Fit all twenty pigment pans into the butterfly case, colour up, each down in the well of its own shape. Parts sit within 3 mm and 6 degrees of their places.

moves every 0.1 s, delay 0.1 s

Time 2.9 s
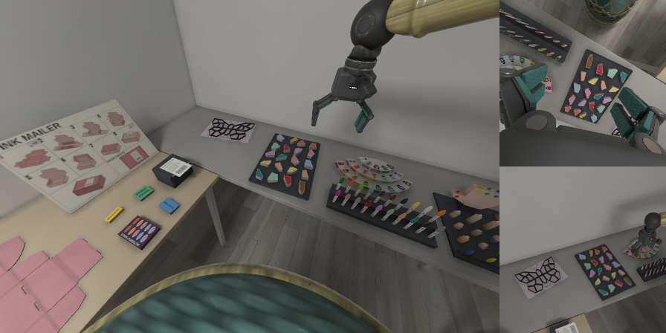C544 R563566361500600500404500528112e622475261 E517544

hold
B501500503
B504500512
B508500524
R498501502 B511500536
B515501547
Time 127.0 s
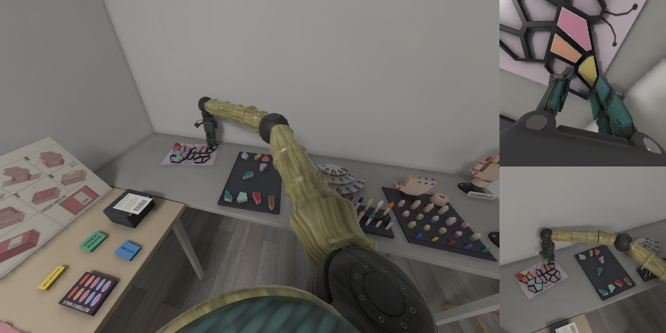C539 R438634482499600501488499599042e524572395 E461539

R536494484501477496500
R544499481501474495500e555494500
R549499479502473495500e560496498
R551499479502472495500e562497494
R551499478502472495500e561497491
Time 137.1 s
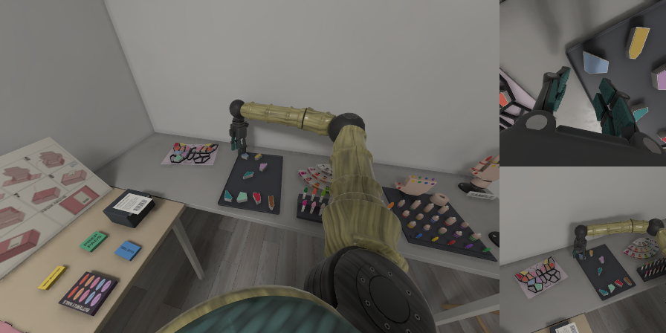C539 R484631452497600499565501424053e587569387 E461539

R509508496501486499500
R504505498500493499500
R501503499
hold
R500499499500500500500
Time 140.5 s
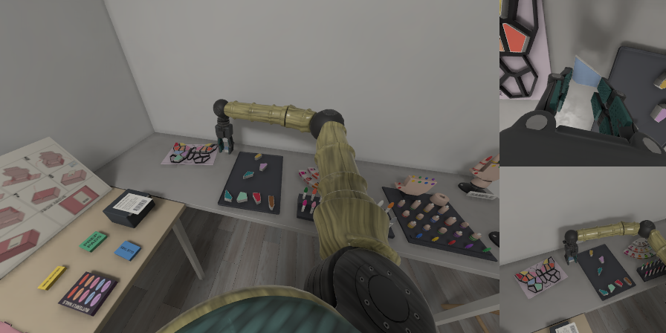C539 R461630452500600500597500476044e567567393 E461539

R450500504501476500500e451500506
R459501503501477501500e460502504
R467502502500479501500e468504502
R476505501500482501500
R484508501501487500500
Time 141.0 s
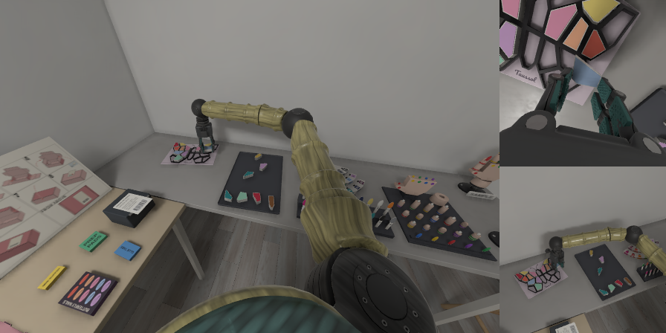C539 R436631454500600500598500519044e542568396 E461539

R491508500501492500500
R496505500
R498502500500498501500
hold
R500500499500500500500
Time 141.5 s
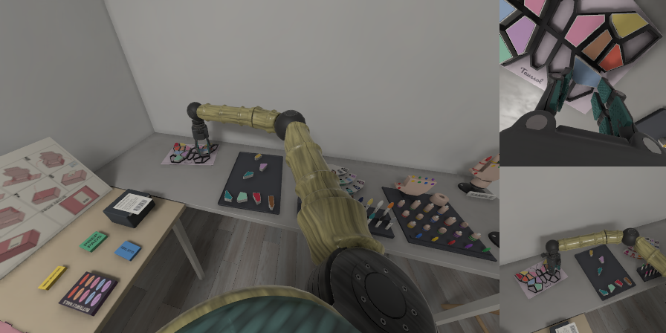C539 R431634455499600500594501533044e537569396 E461539

hold
hold
hold
R500501499
R500504499501501500500
R500507499
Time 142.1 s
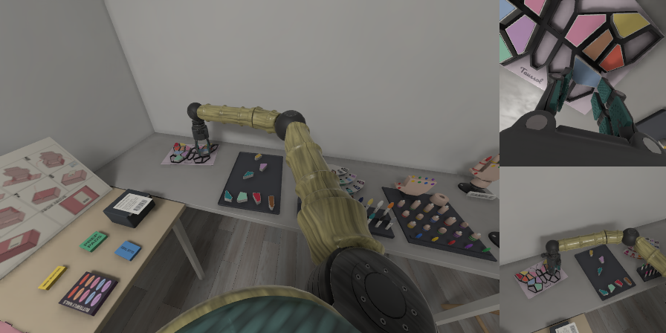C539 R431635455499600500595501533044e538570396 E461539

R500509499
R500509499
R500507500
R501504500
R500502499
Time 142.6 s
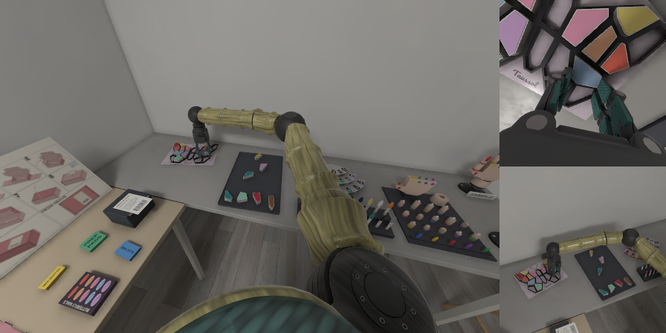C539 R431639454499600501595501532044e538571396 E461539

R500501499
hold
hold
R500501500500500499510
R500501500500500499509
hold
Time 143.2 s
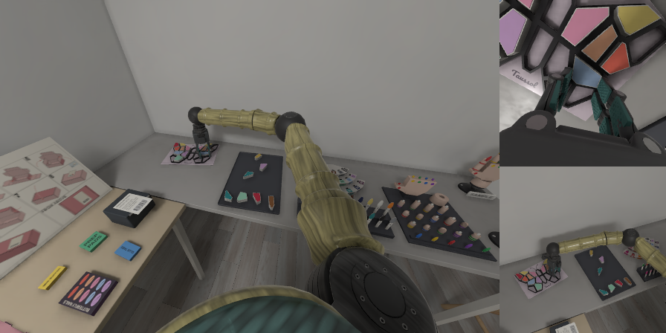C539 R432640454500600501595500532051e538571396 E461539

hold
R500496499
R500493499
R504485498500502501500e508498500
R510477496501506501500e515494500
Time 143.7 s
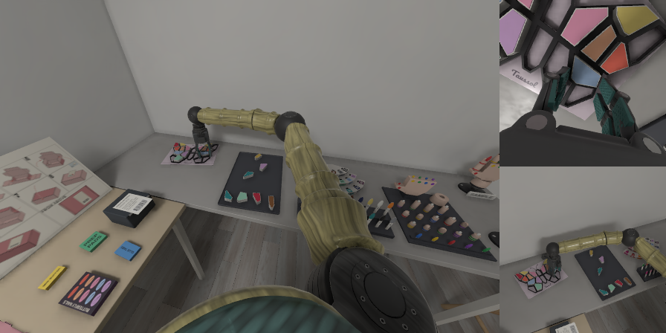C539 R432639454500600501595500532054e538570396 E461539

R521477493502512501500e527490499
R531484490503518500500e538490497
R543493487504523500500e550494495
R552498484505526500500e558496492
R558499482505528500500e561499489
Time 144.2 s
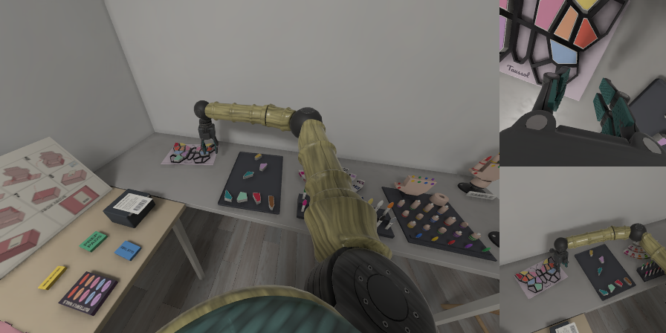C539 R445630450499600506600500507054e555566395 E461539

R560500481505529499500e557499487
R560499482505528498500e553499485
R561500481505528497500e552504483
R560499481505528496500
R560500481504529496500
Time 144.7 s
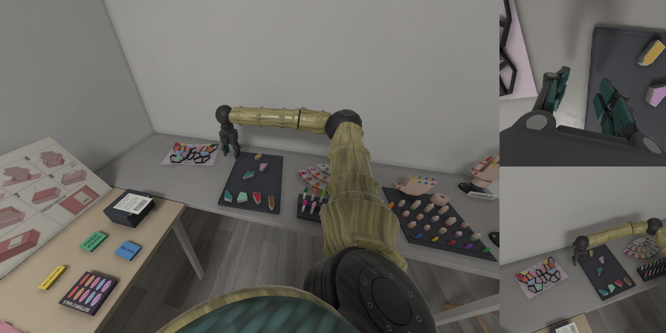C539 R477630441506599516590501456054e586567387 E461539

R556500482504529495500
R552501483503528495500e532507484
R546502485502528495500e527509486
R540504488502528496500
R531504490501527496500
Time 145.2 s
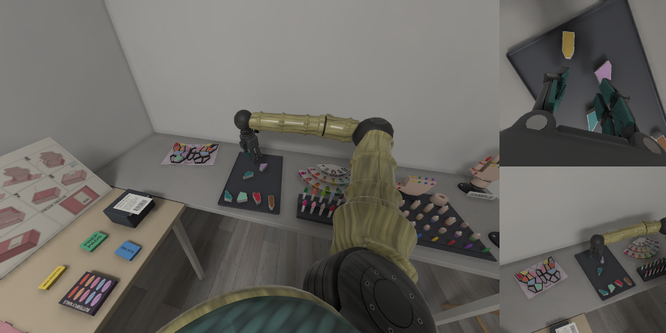C539 R506631432521596516555501417054e606570378 E461539

R523504492500523497500
R516504494500518497500
R510504496500512498500
R504502498500507499500
hold
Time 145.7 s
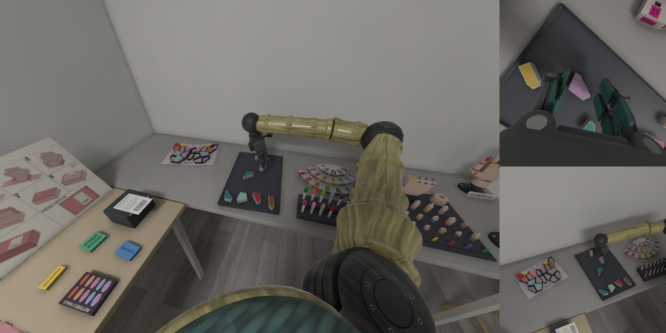C539 R518633428530595507521501402054e611571375 E461539

hold
hold
R500502500
R501506500499501500500
R501509499
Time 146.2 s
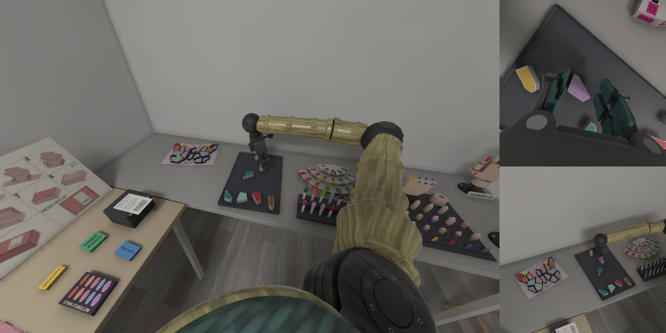C539 R518634428530595506518501402054e611571375 E461539

R500510499
R499508500
R499506500
hold
hold
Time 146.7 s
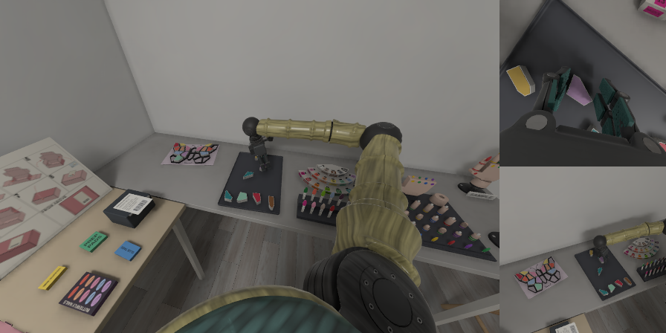C539 R518639428530595505517500402054e610572375 E461539

R500499499501500500485
hold
R500499499500500500500
hold
hold
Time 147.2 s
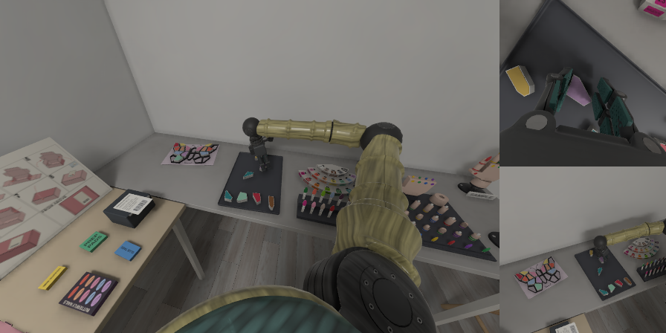C539 R519639428530595506517500402047e611572375 E461539

hold
R499495500
R499489500500501500500
R496481500500503500500
R492476501500506500500
R481481504500513500500e482496511
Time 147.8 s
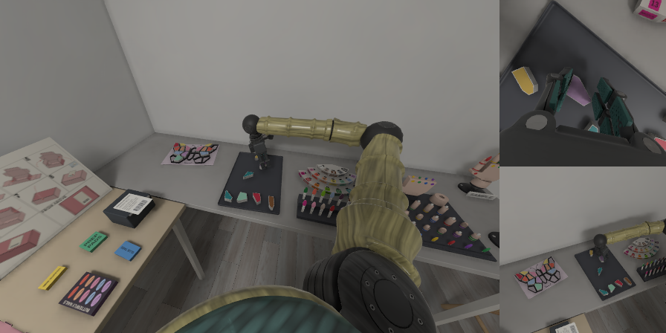C539 R518634428530595505515500401047e610571375 E461539

R471490507500521499500
R458497511500528499500
R449498514500533500500
R443498514500535500500e445495523
R441499515500536500500e443498521
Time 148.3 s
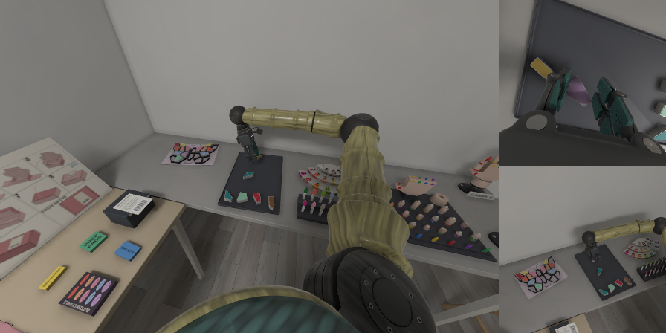C539 R501629433530595491473500404047e592567385 E461539

R440500516501536500500e446501517
R439500516501536501500
R439500515501536501500
R439499516501536501500e448500509
R439499517501536500500e449503506
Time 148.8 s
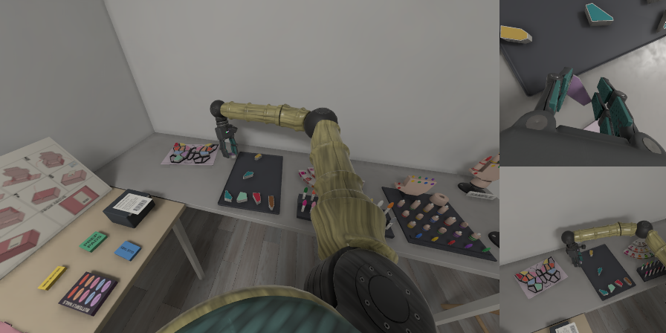C539 R468629441518595474419499442047e561566394 E461539

R440500516501536500500e451504504
R442500516501536501500e456506502
R445500515502536501500e461503500
R450501514502537501500e468502499
R456501513501536501500e474504499
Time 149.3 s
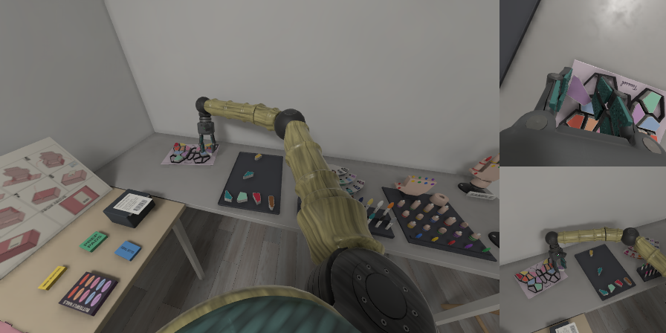C539 R437629450498595469400499505047e535568396 E461539

R464503511501535501500e484504499
R471505509502533500500e492501499
R480506506501528500500e498502500
R486506504501522501500
R493506503501513501500
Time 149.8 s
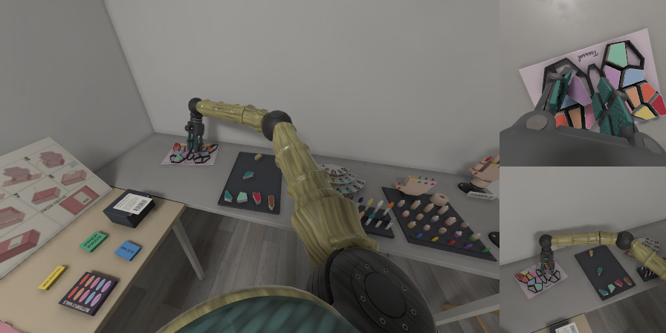C539 R418631455480595476422499562047e525570396 E461539

R498504501501506500500
R499502500
hold
hold
hold
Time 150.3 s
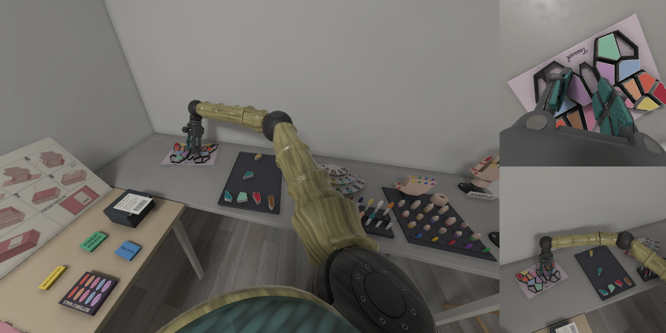C539 R416633456477595480430498572047e525570396 E461539

R500502499500500501500
R500505499
R501507499
R500508500
R500508500
R500507499
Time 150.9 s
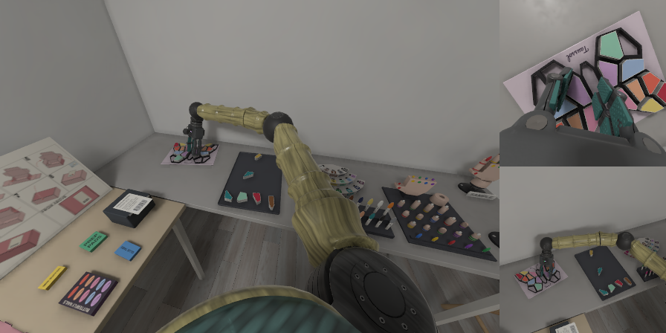C539 R416636456476595480430498572047e526571396 E461539

R500505499
R500503500
hold
hold
hold
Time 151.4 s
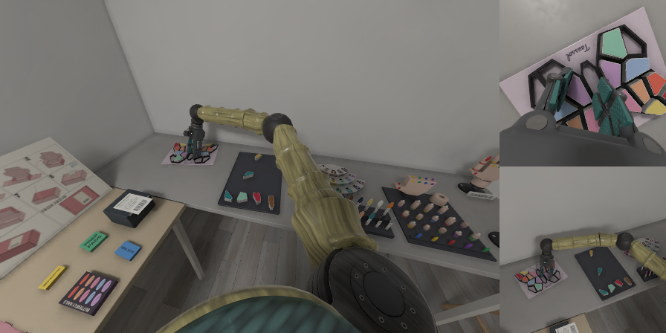C539 R416638456476595480430498572047e526572396 E461539

R499501500500500500510
hold
hold
hold
hold
hold
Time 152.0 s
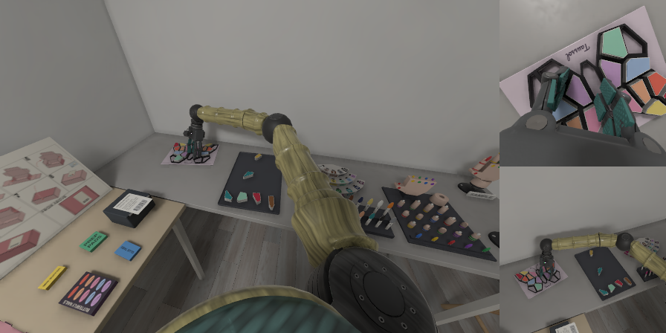C539 R416639456477595479430498572057e525572396 E461539

R500497499
R500493499
R502486497500497500500
R505479493500492500500e505493500
R511480487500484500493e510494500
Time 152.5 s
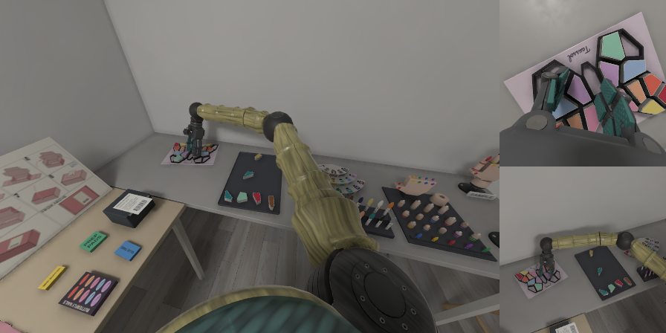C539 R417635455477595479428498569057e526570396 E461539

R517489481500475500500e512497501
R523495475500468500500e517497501
R528498469500463500500e520499502
R533499466499460499500e525499500
R534499464499459499500e525499500
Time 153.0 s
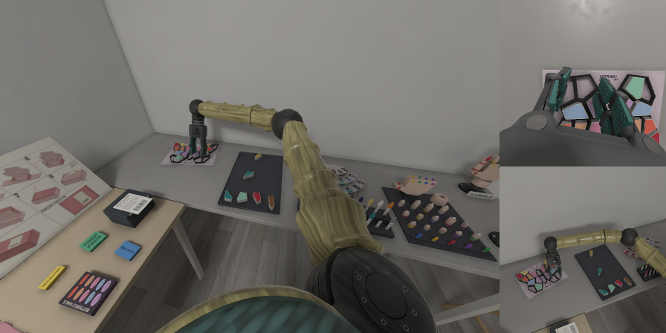C539 R428630443491595471403497522050e535568396 E461539

R533500464499459499500e525496499
R534500463499459499500e525497499
R534499464499460499500e527497498
R534500464499459499500e526498498
R534500464499459499500e527497497
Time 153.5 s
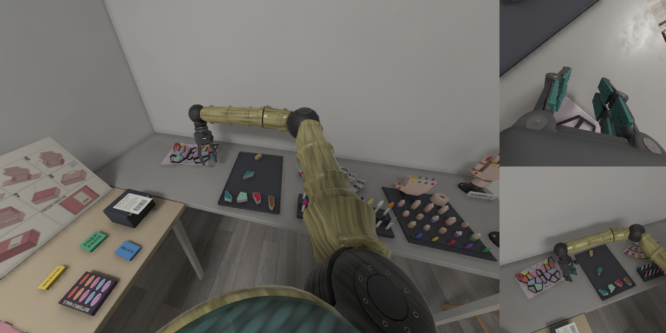C539 R446630424514595473413499450050e549567396 E461539

R534500464499459499500e528496496
R534499464500459499500e530497495
R534499464500459499500e531497494
R533499464500460499500e532497493
R533500464499459499500e531500493
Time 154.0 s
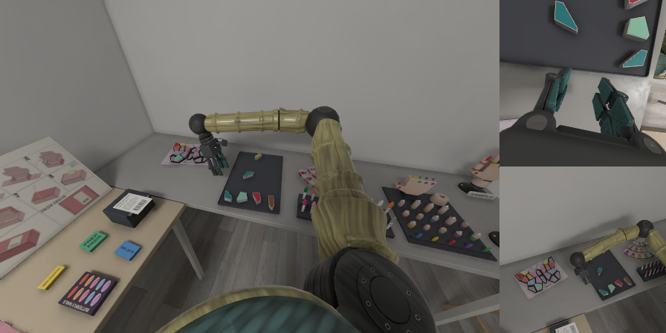C539 R465630405529595492472500404050e565565393 E461539

R533500465499459499500e534500491
R532500465500460499500e534502490
R531501466500460500500
R528500469499460500500
R524502473499460499500e534505487
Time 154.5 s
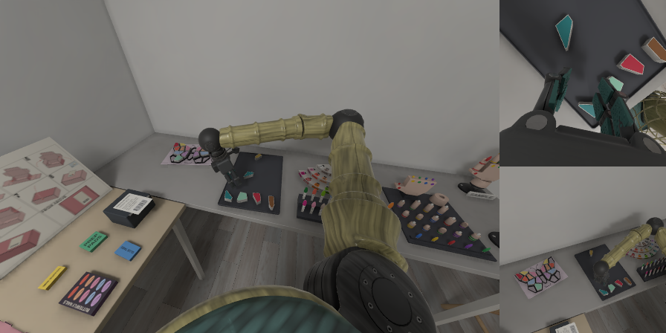C539 R482631387527595515545501411050e584566388 E461539

R520503478500460499500e533506486
R516505482499463500500e531508486
R512505486499467500500e528506486
R508505490500474500500e522504488
R504504494500484500500e514507493
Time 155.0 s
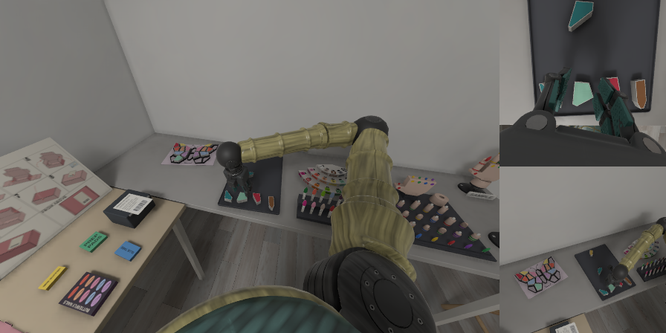C539 R491632377512595529591501460050e601567380 E461539

R502501497499492500500e509502496
R501501499499497500500
R500500499500499500500
hold
hold
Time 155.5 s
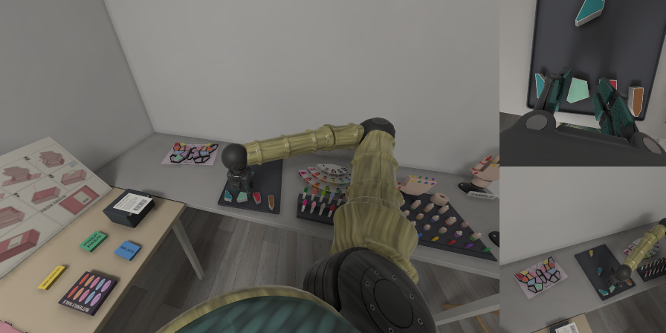C539 R492633375508595530596501471050e606569378 E461539

hold
R500503500
R500505500
R500508500
R500510500
R500509500
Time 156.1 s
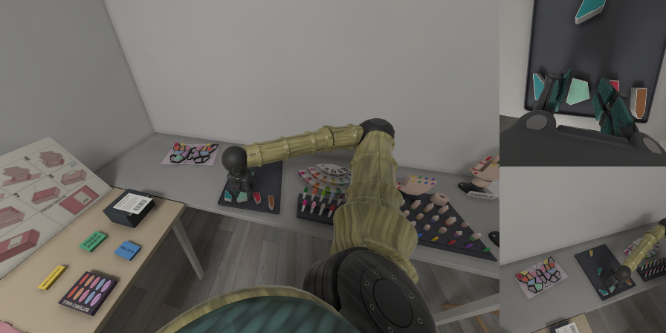C539 R492636376509595530596501470050e605570378 E461539

R499505500500499500500
R499502499
hold
hold
R500499500500500500483
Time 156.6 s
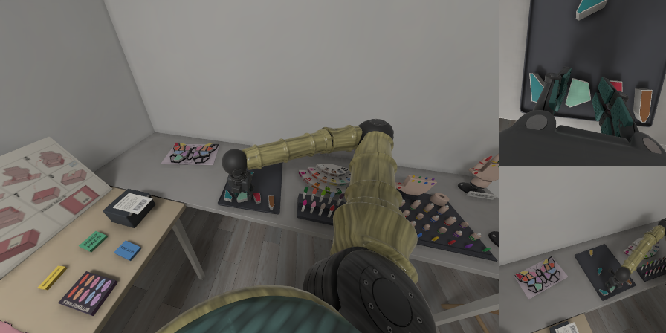C539 R492638375508595530596501471050e605571378 E461539

hold
hold
hold
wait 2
R499495500
R499490500500501500500
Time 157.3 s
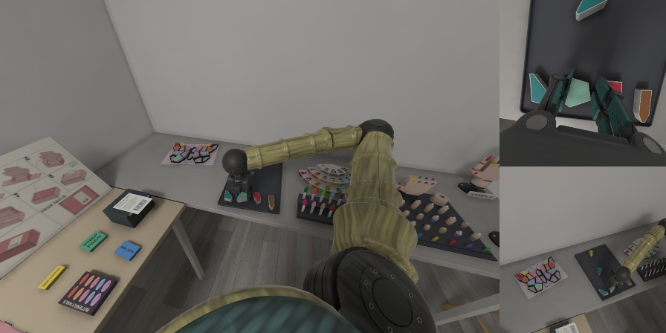C539 R492638376508595530596501471041e605571378 E461539

R497481502500503500500
R494476505500507500500e492493504
R488481511500515499500e480494511
R481490518500523499500
R472497527500530499500
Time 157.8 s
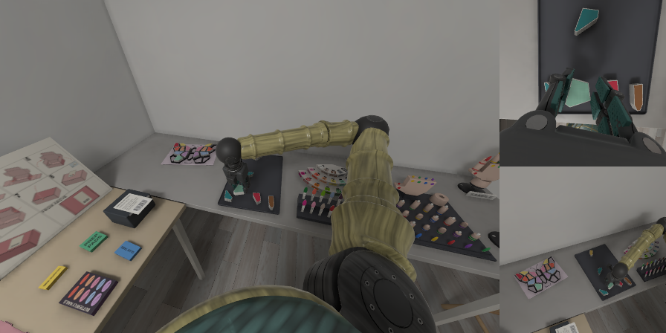C539 R488629379513595528590500456041e601568380 E461539

R466499533501535500500
R462499537501538500500e449494519
R460500538501539500500e450493516
R459500539501539500500e448486513
R459498540501539500500e449484510
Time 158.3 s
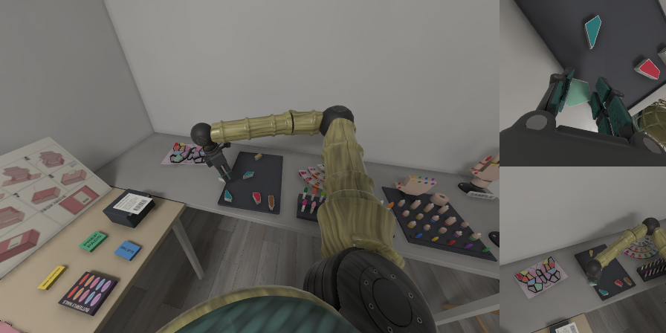C539 R469629398529595512542499409041e576563390 E461539

R459498539501538501500e453492508
R460500539501538501500e454501507
R459500540501539501500e453505506
R459501539501539500500e453506504
R460501537501539500500e454505502
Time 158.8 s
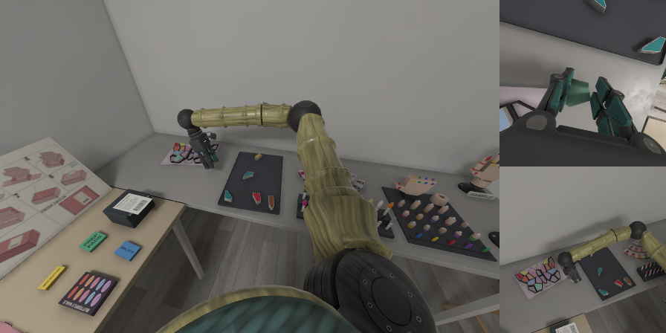C539 R447629420530595489470499405041e549560395 E461539

R463500536502538500500e459506500
R467500533502539501500e464508500
R470502529502539501500e470508499
R475504524501538500500e477507498
R480506519501535500500e484508499
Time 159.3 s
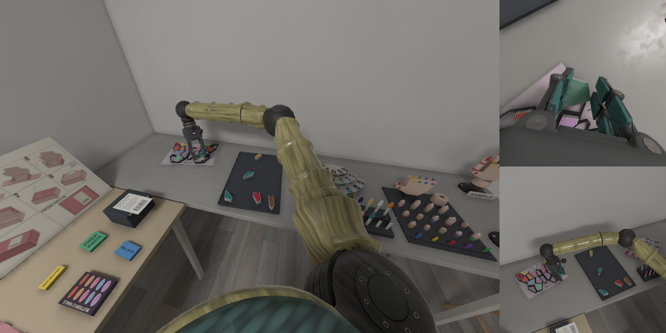C539 R428629437516595473414500449041e526564395 E461539

R486507514501530501500e495507500
R491507509501523501500e501504500
R495506505501514500500e501504500
R497504502501506500500
R499502500
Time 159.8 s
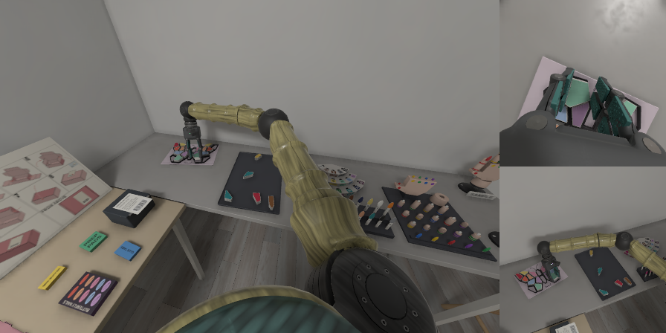C539 R422633443503595469401500490041e521567395 E461539

R500500500500501500500
hold
R500500499
hold
hold
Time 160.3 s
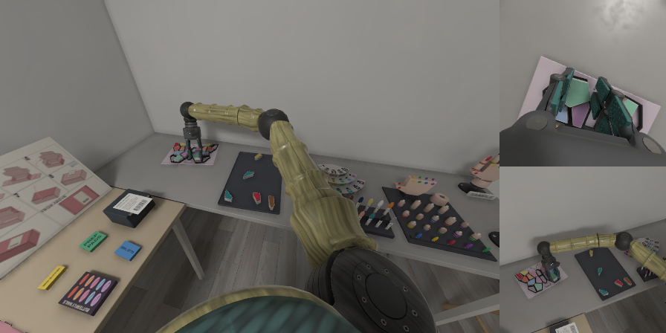C539 R422633443503595469400500491041e522568395 E461539

R500501500
R501504500500499500500
R501507499
R501508499
R500507500
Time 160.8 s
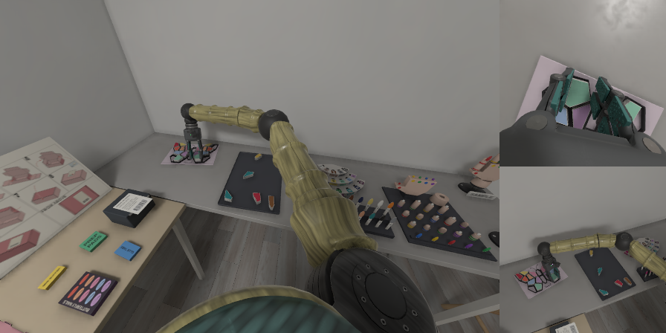C539 R423635443503595469401500490041e522568395 E461539

R500506500
R499504499
R500503499
hold
R500500500
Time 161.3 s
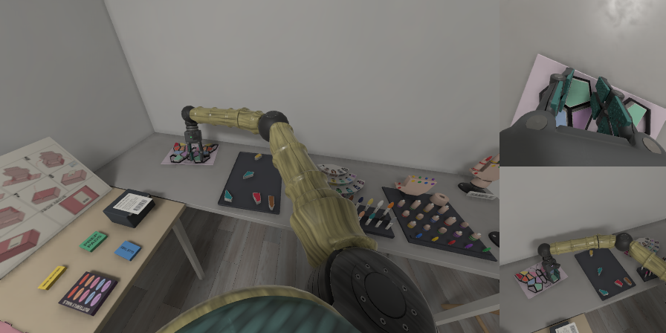C539 R423638443503595469401500490041e522570395 E461539

hold
hold
R500500499500500500510
R500500499500500500509
hold
hold
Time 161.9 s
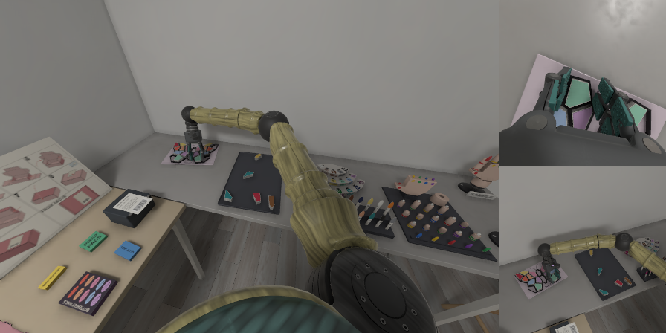C539 R423638443503595469401500490050e522570395 E461539

hold
R500495500
R500490499
R504483495501502500500
R509480490501505500511e521491502
R518484484502508500500e535492503
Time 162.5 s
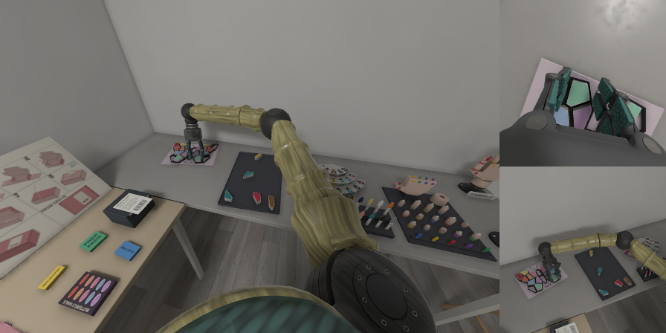C539 R424633442502595470400500492050e524567395 E461539

R525493477503510500500e548493502
R533498469503512500500e558492500
R539499463504514500500e564493497
R542499461504515499500e566494493
R542499460504514499500e563496490
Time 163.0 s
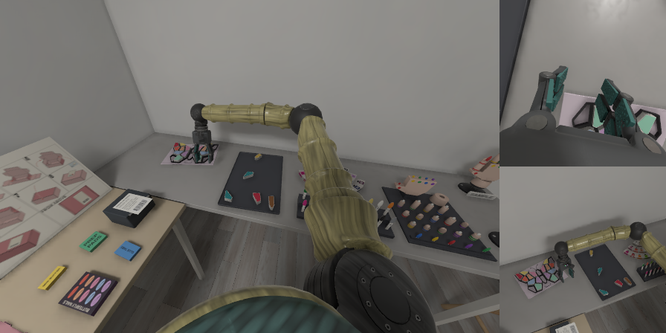C539 R440630427496597477401499514061e550563395 E461539

R542500460504514499500e559497488
R543501459504515498500e556499486
R543499460503515498500e554501484
R543500460503514498500e550504483
R543500460504514498500e548504481
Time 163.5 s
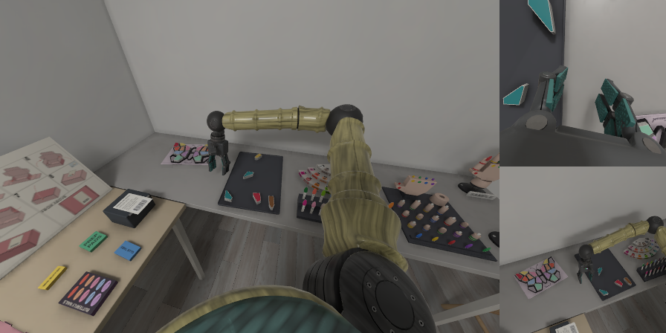C539 R463630406493599487408499540061e582562388 E461539

R543500459504515497500e545506480
R542500460503515497500
R541501461503514497500
R539501464502514496500
R535502467502515496500
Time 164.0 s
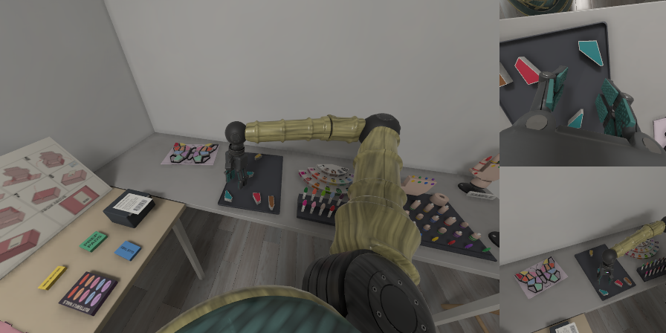C539 R486631384495600497422498563061e607565377 E461539

R529505471502515497500
R525507476501514497500
R519508482501512498500
R514509487500511498500
R509507491500508498500
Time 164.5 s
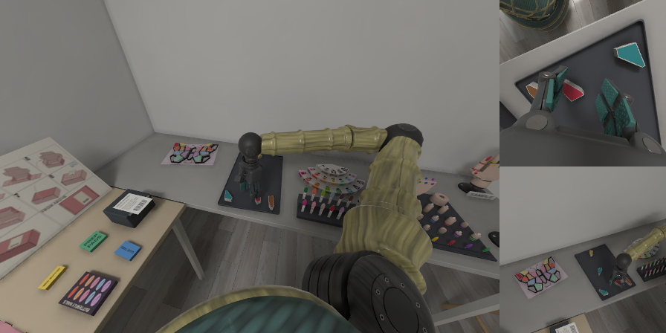C539 R499634372498600501440498580061e620570368 E461539

R505505495500505499500
R502503498
R500501499
hold
hold
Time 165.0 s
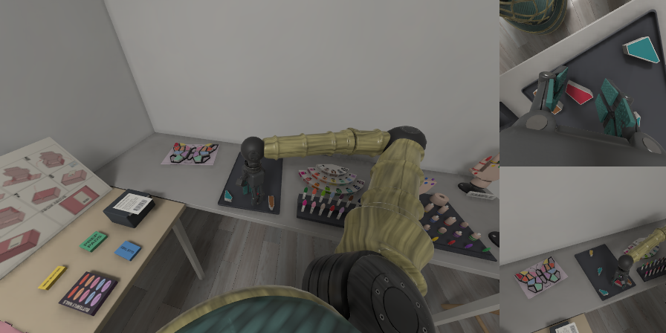C539 R501636370499600501446499584061e622571366 E461539

hold
R500502500
R500505500500500499500
R500507500
R499508500
R500507500
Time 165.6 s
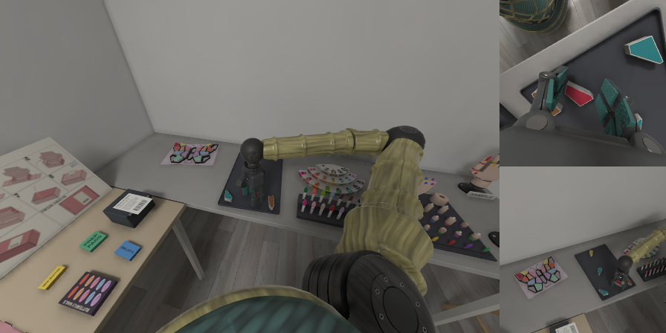C539 R501638370500600500446500584061e622571367 E461539

R500505499
hold
hold
R499499500500500500485
hold
